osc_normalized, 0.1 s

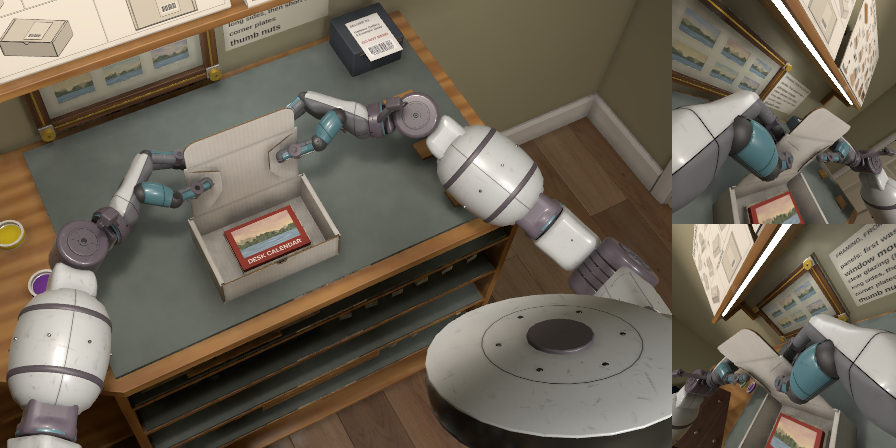R 796 -25 1001, -19 94 -29, 98 21 4, 3, tips 22 43 151, 30 68 153, 6 65 153. L 798 121 1006, -18 -94 -28, -98 20 -5, 2, tips 22 -43 150, 29 -67 152, 6 -64 152. Base. Camera -50 345 2261, 45 -26 -85, -46 -89 3

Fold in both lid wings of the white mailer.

[0.000, 0.000, 0.000, 0.000, 0.000, 0.000, 1.00, 0.000, 0.000, 0.000, 0.000, 0.000, 0.000, 0.000, 0.000, 0.000, 0.000, 0.000, 0.000, 0.000, 0.000, 0.000, 1.00, -0.001, -0.014, -0.004, 0.001, 0.013, -0.002, 0.003, 0.008, -0.002, 0.000, 0.000, 0.000]
